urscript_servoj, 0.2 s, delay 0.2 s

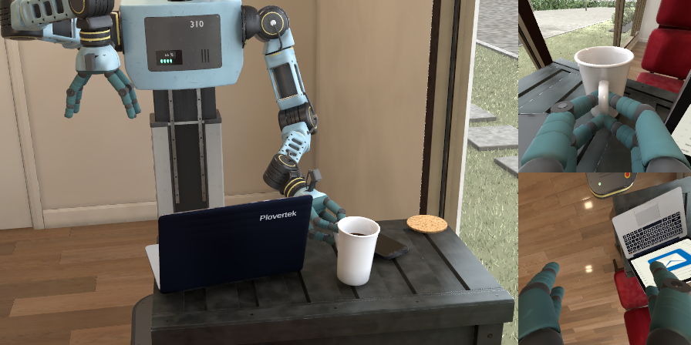R joints 108 35 -93 76 -77 101 147, 545 -190 376, 0 0 -100, 26 97 0, 112, tips 19 -66 131, 19 66 131, -19 66 131, -19 -66 131. L joints 12 15 -24 83 -43 -50 162, 626 286 86, 83 40 -38, 44 -90 0, 0, tips 18 1 128, 19 -5 130, -19 -4 128, -19 4 128. Torso joints 713. Camera 1967 -73 752, -93 13 -35, 15 99 -2
servoj([1.8878, 0.6075, -1.6203, 1.3254, -1.3520, 1.7565, 2.5627]) # right
rq_move(0) # right
set_thumb([0.019, -0.066, 0.131]) # right
set_index([0.019, 0.066, 0.131]) # right
set_middle([-0.019, 0.066, 0.131]) # right
set_ring([-0.019, -0.066, 0.131]) # right
servoj([0.2167, 0.2690, -0.4230, 1.4534, -0.7441, -0.8801, 2.8240]) # left
rq_move(255) # left
set_thumb([0.018, 0.001, 0.128]) # left
set_index([0.019, -0.005, 0.130]) # left
set_middle([-0.019, -0.004, 0.128]) # left
set_ring([-0.019, 0.004, 0.128]) # left
set_torso([0.713])

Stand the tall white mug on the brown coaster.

servoj([1.8881, 0.6101, -1.6201, 1.3295, -1.3518, 1.7560, 2.5644]) # right
servoj([0.1945, 0.2347, -0.3519, 1.5702, -0.7032, -0.9200, 2.6795]) # left
set_thumb([0.018, -0.016, 0.118]) # left
set_index([0.019, 0.025, 0.108]) # left
set_middle([-0.019, 0.022, 0.111]) # left
set_ring([-0.019, -0.023, 0.110]) # left
